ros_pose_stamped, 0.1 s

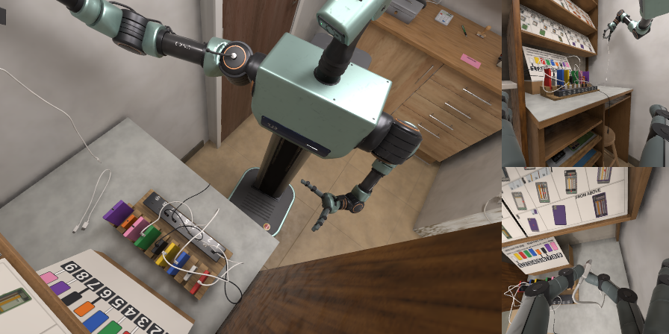R 478 -645 1423, 70 7 -71, -15 -96 -25, 47, tips 0 -10 144, 12 104 128, -12 6 143. L 165 169 947, 56 -80 20, -81 -58 -5, 126, tips 0 96 132, 12 -103 128, -12 -103 128. Base. Camera 572 8 1848, -43 -11 -90, -48 87 12
right_pose: {position: {x: 0.4777, y: -0.6451, z: 1.4230}, orientation: {x: -0.917, y: 0.115, z: -0.372, w: 0.087}}
right_gripper: {position: 0.0475}
right_thumb: {thumb_x: 0.0000, thumb_y: -0.0100, thumb_z: 0.1437}
right_index: {index_x: 0.0115, index_y: 0.1036, index_z: 0.1282}
right_middle: {middle_x: -0.0115, middle_y: 0.0056, middle_z: 0.1434}
left_pose: {position: {x: 0.1650, y: 0.1689, z: 0.9472}, orientation: {x: 0.554, y: -0.306, z: 0.695, w: 0.342}}
left_gripper: {position: 0.1261}
left_thumb: {thumb_x: 0.0000, thumb_y: 0.0961, thumb_z: 0.1324}
left_index: {index_x: 0.0115, index_y: -0.1033, index_z: 0.1280}
left_middle: {middle_x: -0.0115, middle_y: -0.1033, middle_z: 0.1280}
base: {forward: 0.0000, left: 0.0000, turn_left: 0.000}

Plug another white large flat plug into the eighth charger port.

right_pose: {position: {x: 0.4966, y: -0.6614, z: 1.4010}, orientation: {x: -0.917, y: 0.121, z: -0.374, w: 0.063}}
right_gripper: {position: 0.0328}
right_thumb: {thumb_x: 0.0000, thumb_y: 0.0023, thumb_z: 0.1376}
right_index: {index_x: 0.0115, index_y: 0.1036, index_z: 0.1283}
right_middle: {middle_x: -0.0115, middle_y: -0.0079, middle_z: 0.1368}
left_pose: {position: {x: 0.1649, y: 0.1690, z: 0.9472}, orientation: {x: 0.553, y: -0.306, z: 0.695, w: 0.342}}
left_thumb: {thumb_x: 0.0000, thumb_y: 0.0960, thumb_z: 0.1325}
left_index: {index_x: 0.0115, index_y: -0.1034, index_z: 0.1279}
left_middle: {middle_x: -0.0115, middle_y: -0.1034, middle_z: 0.1279}
base: {forward: 0.0000, left: -0.0002, turn_left: 0.000}
